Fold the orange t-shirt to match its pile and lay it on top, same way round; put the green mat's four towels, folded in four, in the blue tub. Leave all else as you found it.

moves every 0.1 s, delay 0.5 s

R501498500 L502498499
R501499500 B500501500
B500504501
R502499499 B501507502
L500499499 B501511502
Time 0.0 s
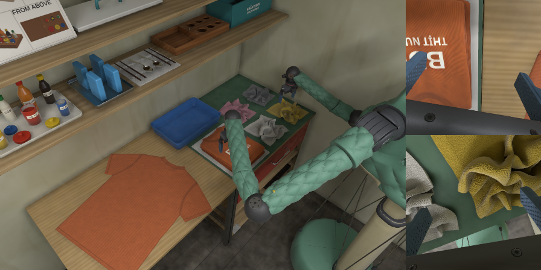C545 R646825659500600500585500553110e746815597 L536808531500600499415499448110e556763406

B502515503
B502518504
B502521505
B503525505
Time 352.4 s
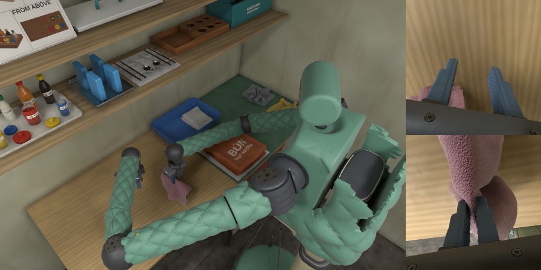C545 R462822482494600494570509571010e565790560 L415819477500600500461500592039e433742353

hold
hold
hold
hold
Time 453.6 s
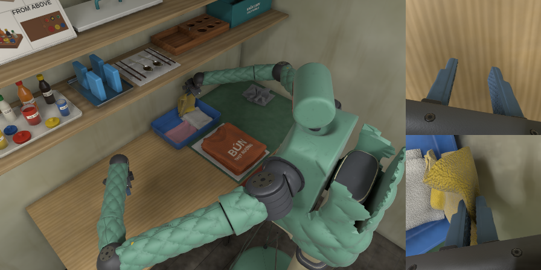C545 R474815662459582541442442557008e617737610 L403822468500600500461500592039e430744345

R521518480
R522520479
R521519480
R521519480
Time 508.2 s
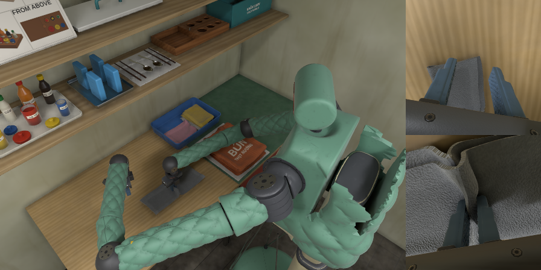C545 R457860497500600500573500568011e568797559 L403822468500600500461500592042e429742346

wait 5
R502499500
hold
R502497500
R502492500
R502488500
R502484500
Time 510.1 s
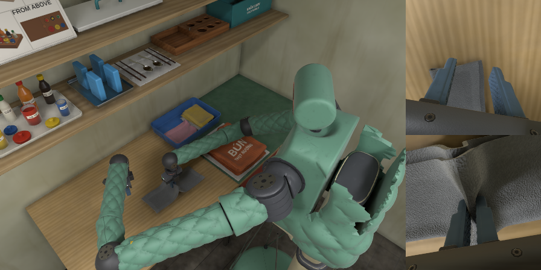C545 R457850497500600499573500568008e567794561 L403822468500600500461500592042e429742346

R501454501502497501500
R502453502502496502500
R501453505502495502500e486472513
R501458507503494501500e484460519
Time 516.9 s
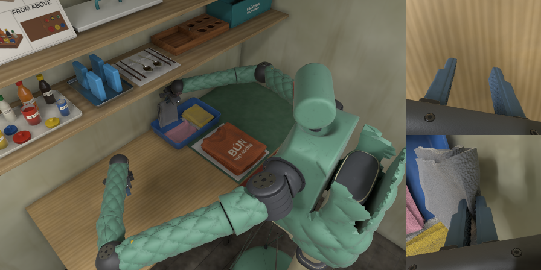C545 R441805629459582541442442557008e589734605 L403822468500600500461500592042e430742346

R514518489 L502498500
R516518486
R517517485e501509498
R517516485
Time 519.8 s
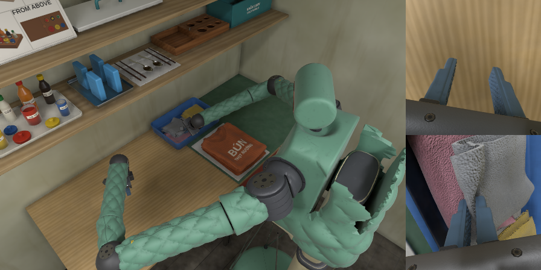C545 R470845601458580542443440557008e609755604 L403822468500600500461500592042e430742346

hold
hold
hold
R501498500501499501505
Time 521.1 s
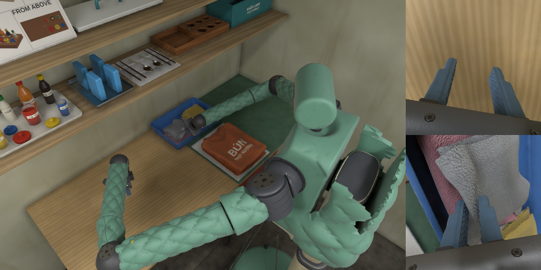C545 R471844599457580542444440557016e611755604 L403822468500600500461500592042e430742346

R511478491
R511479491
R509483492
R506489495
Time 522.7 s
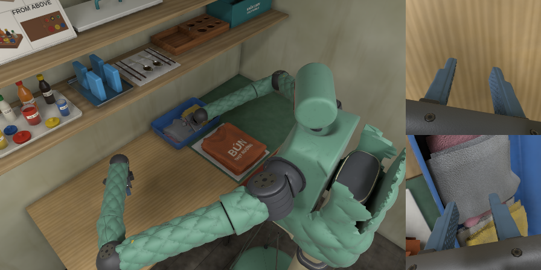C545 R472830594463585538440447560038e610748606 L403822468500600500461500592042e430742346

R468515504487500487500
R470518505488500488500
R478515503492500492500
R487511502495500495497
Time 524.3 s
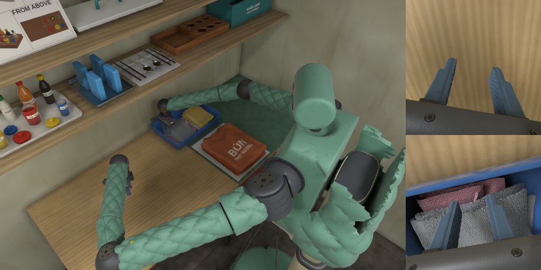C545 R442843597500600500429500571031e565752589 L402822468500600500461500592042e430742346

R501503500500514500500
R501503501500516500500e488504490
R501502501500517500500
R501502501501517501500
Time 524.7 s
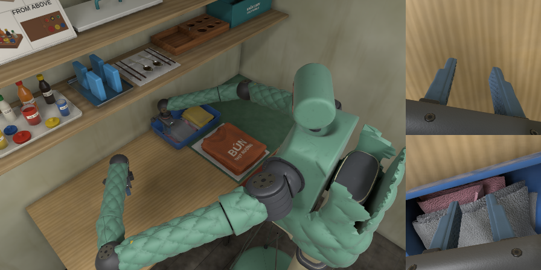C545 R442843597500600500433500575031e565752589 L403822468500600500461500592042e430742346

R501503500500518500500
R501503501500519500500
R501503501500519500500
R501503501500519500500
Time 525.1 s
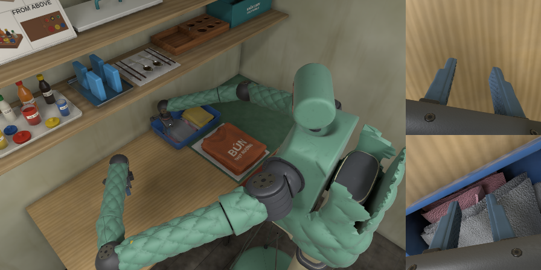C545 R441845598500600500454501589031e564753588 L402822468500600500461500592042e430742346

R501503500500518500500
R501504500500518500500e487505489
R501504500500519500500e487504489
R500503500500519501500
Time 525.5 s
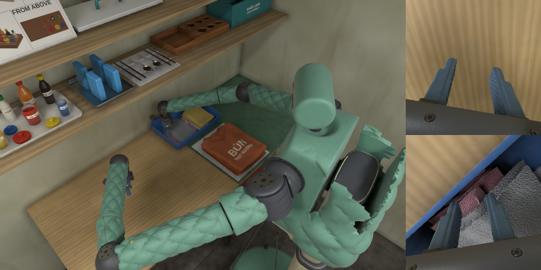C545 R441847598500600500477500597031e564755587 L403822468500600500461500592042e430742346

R502498500500500500500
hold
hold
hold
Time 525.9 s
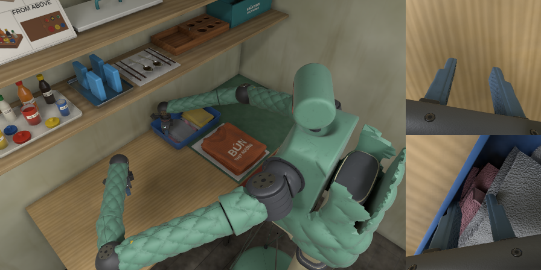C545 R441849598500600500504500600031e563756586 L403822468500600500461500592042e430742346

hold
hold
hold
R501499500500498500500
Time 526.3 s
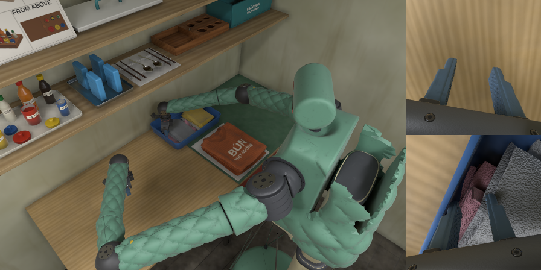C545 R441849598501600500508500600031e563757586 L402822468500600500461500592042e430742346

R501499500500496500500
R501498500500492500500
R502497500500487501500
R502498500500484501500
R502498500500483500500
R501498500500482500500
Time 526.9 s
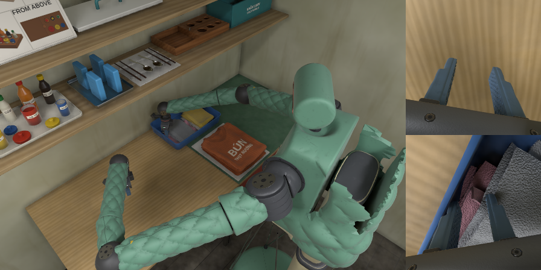C545 R441849598501600500506500600031e563757586 L403822468500600500461500592042e430742346

R501498500500481500500e487499492
R501498500500482500500
R501497500500482500500
R501498500500481501500
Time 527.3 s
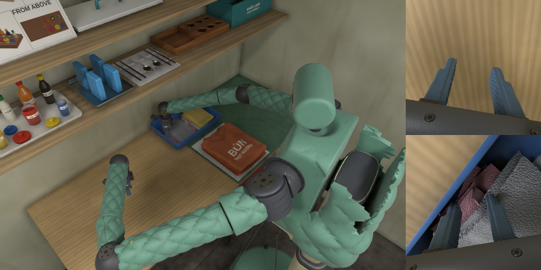C545 R441849598500600500483500599031e563756586 L403822468500600500461500592042e430742346

R501498500500482501500
R501498500500484500500
R501497500500486500500
R501498500500490500500
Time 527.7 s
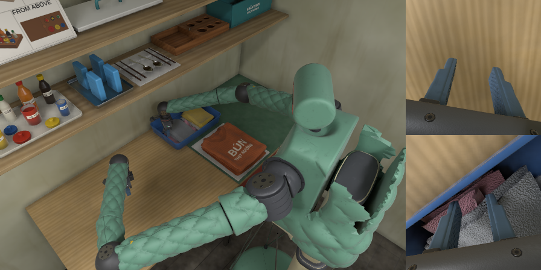C545 R441849598501600500457500590031e563755587 L403822468500600500461500592042e430742346

R502498500500494500500
R502498500
hold
hold
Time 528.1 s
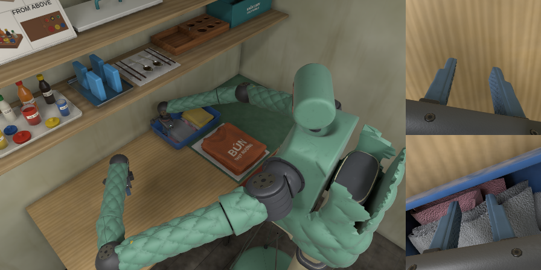C545 R441849598500600500436500577031e563755587 L403822468500600500461500592042e430742346

R501500500
R501502500
R501504500
R501504500e486503489
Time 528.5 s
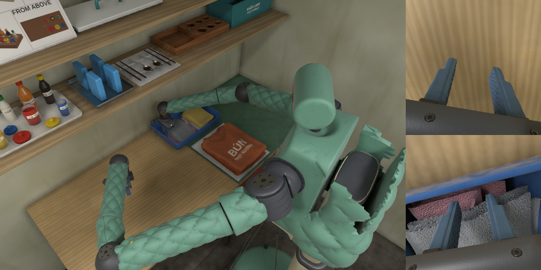C545 R441848598500600500432500573031e563755587 L403822468500600500461500592042e430742346

R501504500
R501503500
R501504500
R501504501
R501504501
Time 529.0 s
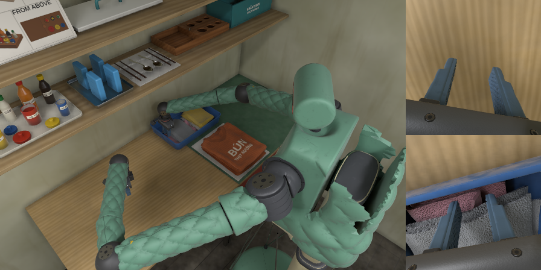C545 R441850599500600500432500573031e562755586 L403822468500600500461500592042e430742346

R501504500
hold
R502500500
hold
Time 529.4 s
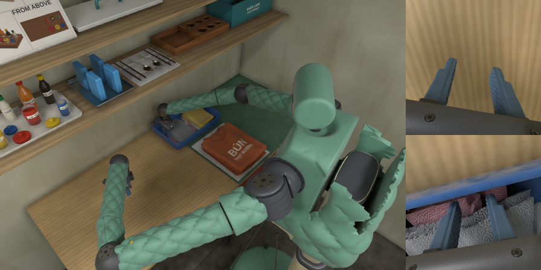C545 R440852599500600500432500573031e561756585 L403822468500600500461500592042e430742346

hold
R501498500500500501468
hold
hold
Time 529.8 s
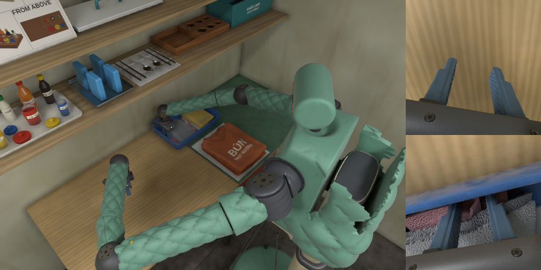C545 R440854599500600500432500573031e561757585 L403822468500600500461500592042e430742346

hold
hold
hold
hold
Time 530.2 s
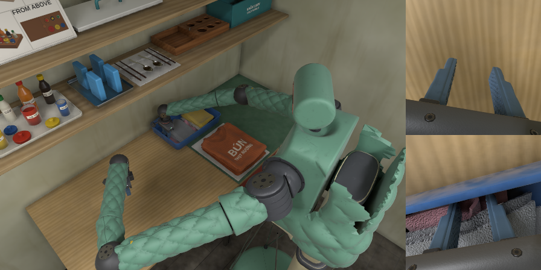C545 R440854599499600500432500573011e561757585 L403822468500600500461500592042e430742346

hold
R500498501
R498498503
R497498504
R497498504
R497498503
R497498503
R497498504500500499500 L502498500
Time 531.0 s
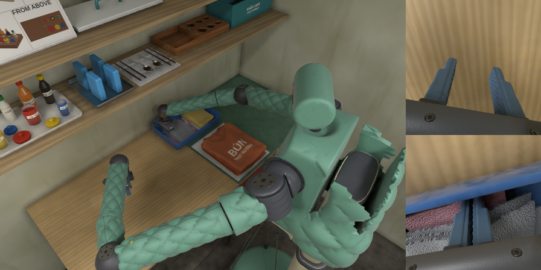C545 R440854599499600500432500573002e561757585 L403822468500600500461500592042e430742346

R497497504
R497497504
R497498503
R498498503
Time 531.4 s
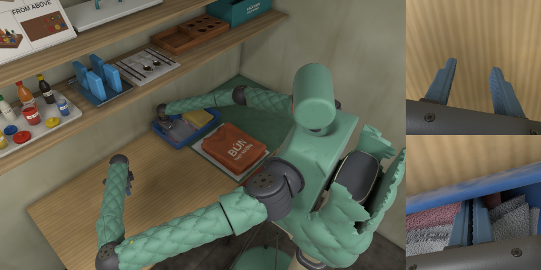C545 R438854601500600500432500573002e558757583 L403822468500600500461500592042e430742346

R499498502
R500498502
hold
hold
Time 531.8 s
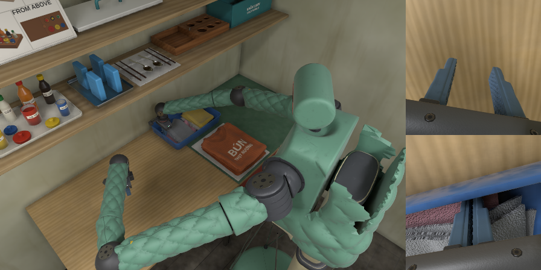C545 R436854602501600499432501573002e555757581 L403822468500600500461500592042e430742346

hold
hold
R502498500501499500513
hold
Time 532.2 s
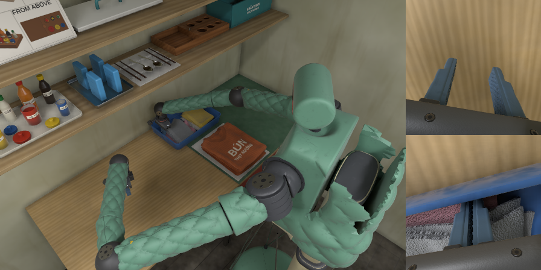C545 R435854603501600500432501573002e554757580 L403822468500600500461500592042e430742346

R501498499500500501500
hold
R502498500
hold
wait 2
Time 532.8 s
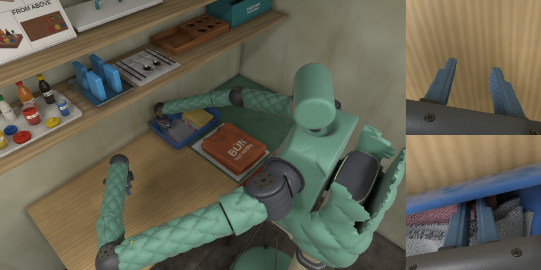C545 R435854603501600500431500573015e554757580 L403822468500600500461500592042e430742346

R500499500
R498499501
R495498503
R492497506
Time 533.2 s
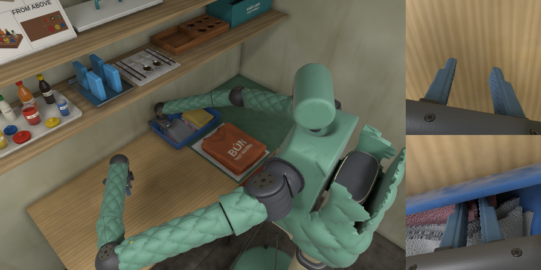C545 R435854603500600500431500573015e554757580 L403822468500600500461500592042e430742346

R492493505
R495489505501500501500
R498484503
R500481501500500500505
R502480500500500500500e488492493
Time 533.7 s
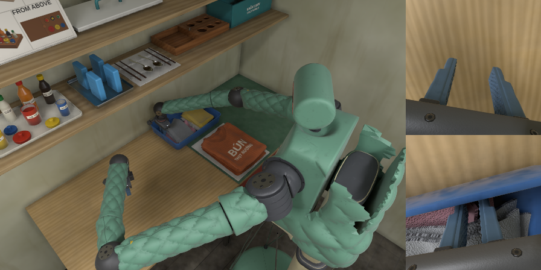C545 R433854605500600500431500573015e550757577 L403822468500600500461500592042e430742346

R504481498500500500510
R506482497
R507484495
R508485496
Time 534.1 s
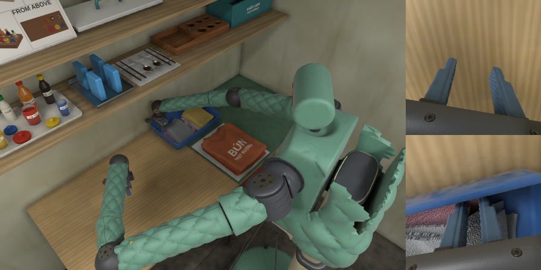C545 R430850606500600501431499573015e550754578 L403822468500600500461500592042e430742346

R508487496500500500505
R507491496
R505494498
R503496499
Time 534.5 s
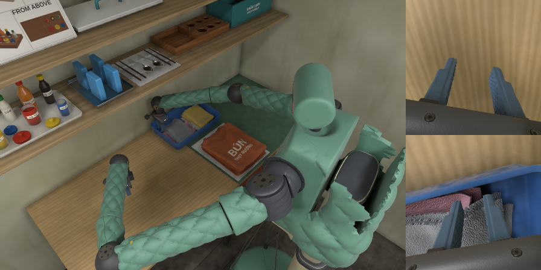C545 R431843605500600501431499573025e553750582 L403822468500600500461500592042e430742346

hold
hold
R504495497
R507491493500500500506
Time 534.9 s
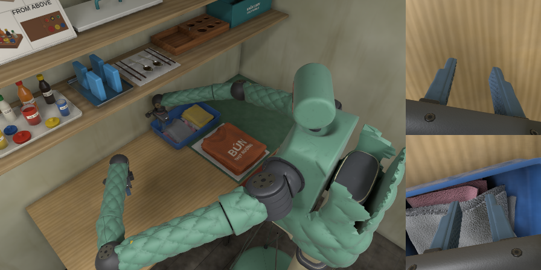C545 R434838604500600501431499573030e556749585 L403822468500600500461500592042e430742346

R511483488
R515476482499500500515e507493507
R520469475e511490511
R524467470499501500506e515491512
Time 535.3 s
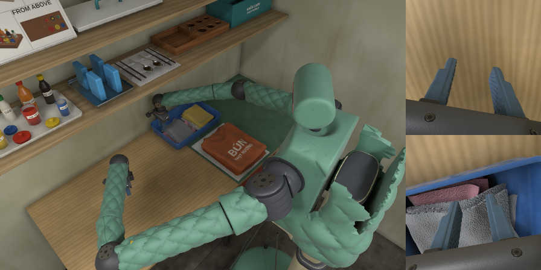C545 R434838604500600501431499573030e557749585 L403822468500600500461500592042e430742346

R527469465499502500500e517494511
R529475462499503500504e517495510
R530478460499505500500
R531480460499507499504
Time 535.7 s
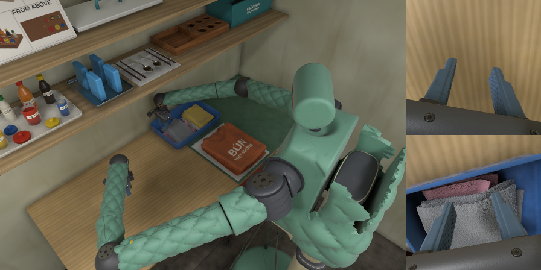C545 R438832598500600501431499573045e563746590 L403822468500600500461500592042e430742346

R532481459499508499500
R532483458500508500504
R533485457500509500500e510500504
R535486455499509499503e508501503
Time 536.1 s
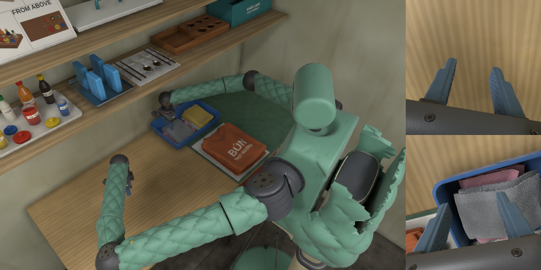C545 R448820584499600500433499574055e574741598 L403822468500600500461500592042e430742346

R534489456499508499500e506504501
R534492456499507500500e505506500
R530494461499506500500
R525496469500505499503
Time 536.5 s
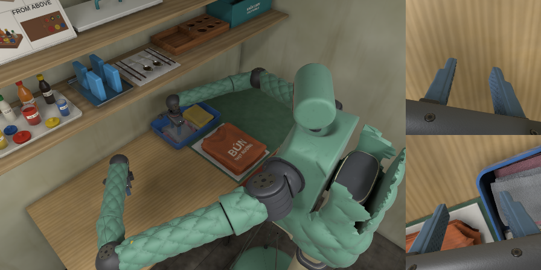C545 R462811564499600501443499582063e584740602 L403822468500600500461500592042e430742346

R517498478500504499500
R511499486
R506499494499501500500
hold
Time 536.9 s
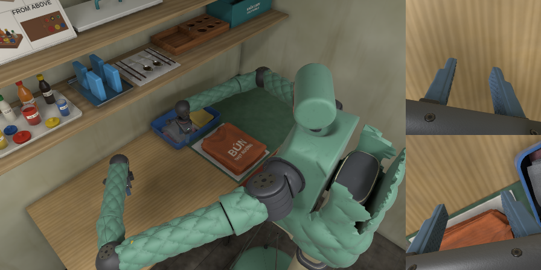C545 R476807545499600500453499588066e589741604 L403822468500600500461500592042e430742346

hold
hold
hold
hold
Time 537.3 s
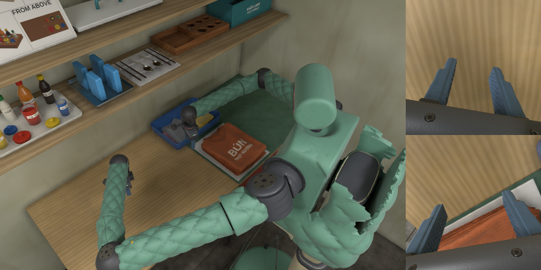C545 R482807537500600500457499590069e589742603 L403822468500600500461500592042e430742346

hold
hold
hold
hold
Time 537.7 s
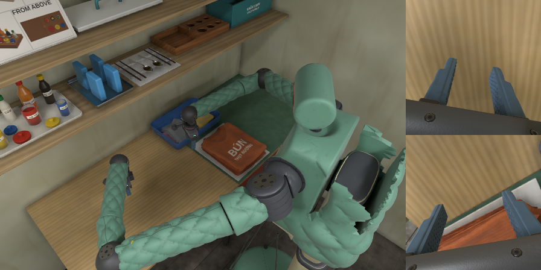C545 R482807537500600500457500590069e590743603 L403822468500600500461500592042e430742346

hold
hold
hold
hold
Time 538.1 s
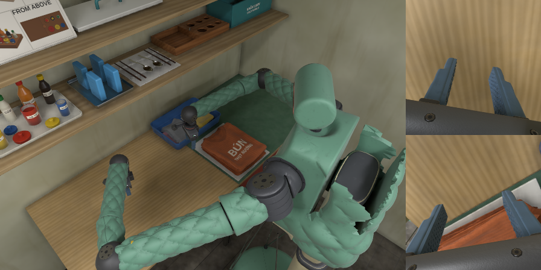C545 R482807537500600500457500590069e590743603 L403822468500600500461500592042e430742346

hold
hold
hold
hold
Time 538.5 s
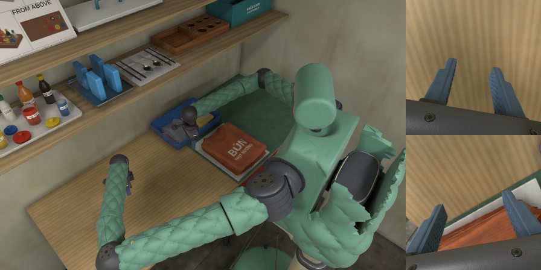C545 R482807537500600500457500590069e590743603 L403822468500600500461500592042e430742346

done
